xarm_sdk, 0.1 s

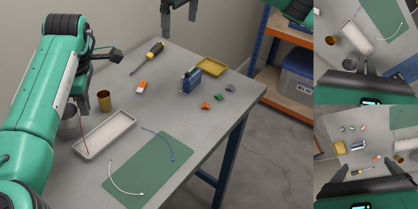R 655 -226 244, 0 0 -100, 0 100 0, 110. L 681 111 154, -1 0 -100, -64 77 0, 8. Camera 207 399 672, 47 -55 -69, -76 -65 0
right.set_servo_cartesian([655.2, -225.7, 243.9, -179.9, -0.1, -179.9])
right.set_gripper_position(850)
left.set_servo_cartesian([681.3, 111.2, 154.3, -180.0, -0.4, -140.1])
left.set_gripper_position(59)

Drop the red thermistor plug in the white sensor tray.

right.set_servo_cartesian([655.2, -226.1, 243.8, -180.0, 0.0, -179.9])
left.set_servo_cartesian([685.2, 77.7, 143.8, -179.8, -0.4, -132.2])
left.set_gripper_position(0)
